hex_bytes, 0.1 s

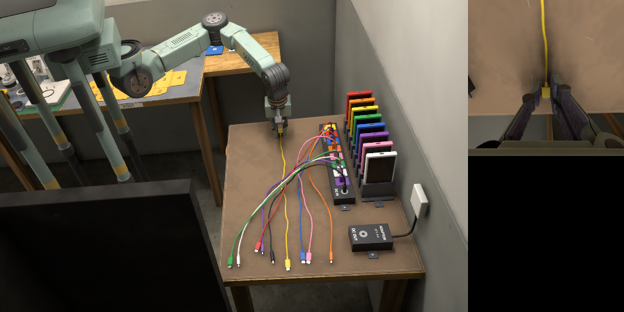R 36 882 1104, 1 99 15, -100 -1 7, 15. Base. Camera 1665, -10 66 75, 99 15 0

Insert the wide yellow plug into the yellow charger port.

7FC7F77B67FB846802FFF800800800
